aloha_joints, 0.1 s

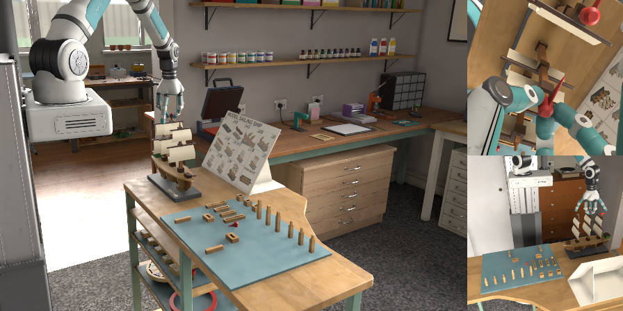R joints -43 39 96 1 41 63, 488 400 323, 4 5 -100, 93 -36 2, 14, tips 0 -15 145, 98 -32 141, 9 12 145, -8 11 146, -91 -29 145. Torso joints 938. Base. Camera -27 -1207 703, 42 85 -31, 90 -44 2
[-0.744, 0.684, 1.674, 0.018, 0.715, 1.103, 0.09, 0.000, -0.015, 0.145, 0.098, -0.032, 0.141, 0.009, 0.012, 0.145, -0.008, 0.011, 0.146, -0.091, -0.029, 0.145, 0.938, 0.000, 0.000, 0.000]

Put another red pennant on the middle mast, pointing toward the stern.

[-0.749, 0.677, 1.648, 0.005, 0.775, 1.117, 0.09, 0.000, -0.015, 0.145, 0.101, -0.033, 0.139, 0.008, 0.012, 0.146, -0.009, 0.013, 0.146, -0.096, -0.031, 0.142, 0.938, 0.000, 0.000, 0.000]
